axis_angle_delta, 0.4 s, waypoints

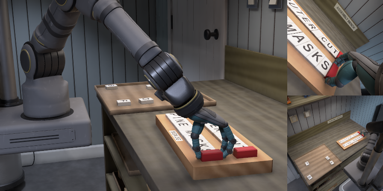R 409 -382 43, 1 0 -100, 100 -5 1, 40, tips 13 12 104, 18 65 105, 4 65 105. Base. Camera 91 -1162 369, 21 95 -23, 98 -22 -3

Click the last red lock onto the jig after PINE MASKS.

position: -0.1 0.0 0.1; rotation: 0.74 0.62 0.25 0.4; gripper: 2.5; thumb: 0.2 2.0 -0.4; index: 0.0 -1.3 -0.2; middle: 0.0 -0.7 -0.1
base: 0.0 0.0 0.0
